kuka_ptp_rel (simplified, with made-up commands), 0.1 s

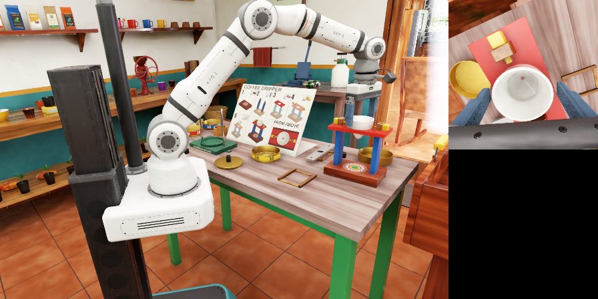R joints -4 38 73 0 69 -105, 694 43 207, 0 0 -100, -95 -32 0, 95. Torso joints 483. Base. Camera 127 -784 477, 11 93 -36, 99 -15 -6

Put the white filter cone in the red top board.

PTP_REL {A1 0.00, A2 -0.50, A3 -1.55, A4 0.00, A5 2.05, A6 0.00}
